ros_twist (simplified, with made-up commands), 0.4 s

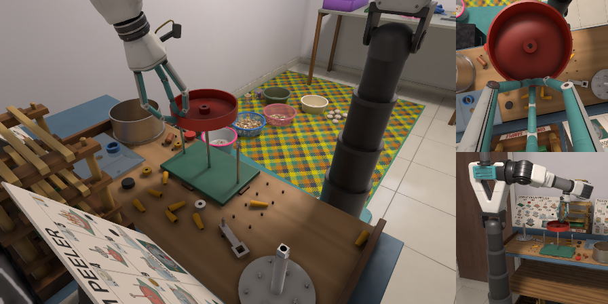R 502 -303 232, -28 8 -96, 62 78 -11, 0, tips 0 -4 198, 4 2 199, -7 5 198. Base. Camera 866 172 567, -60 -53 -60, -65 76 -2

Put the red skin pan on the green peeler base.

twist: {linear: {x: -0.002, y: 0.000, z: -0.084}, angular: {x: 0.00, y: 0.00, z: 0.00}}
gripper: {position: 0.042}
thumb: {thumb_x: 0.000, thumb_y: 0.000, thumb_z: 0.000}
index: {index_x: 0.000, index_y: 0.000, index_z: 0.000}
middle: {middle_x: 0.000, middle_y: 0.000, middle_z: 0.000}
cmd_vel: {linear: {x: 0.000, y: 0.000}, angular: {z: 0.000}}
